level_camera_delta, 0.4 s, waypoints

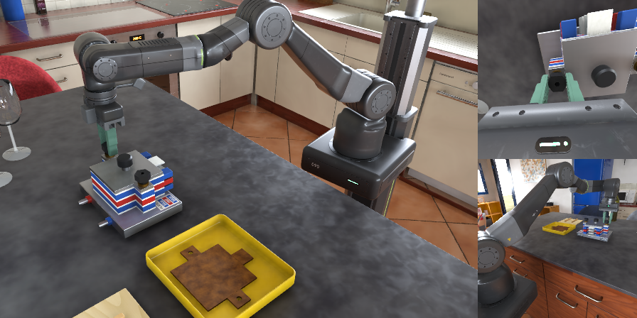R -287 508 846, 0 100 0, 63 0 -78, 29. Base. Camera 628, 2 53 85, 100 -4 0

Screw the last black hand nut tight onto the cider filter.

R500500499500500500515 B500500500
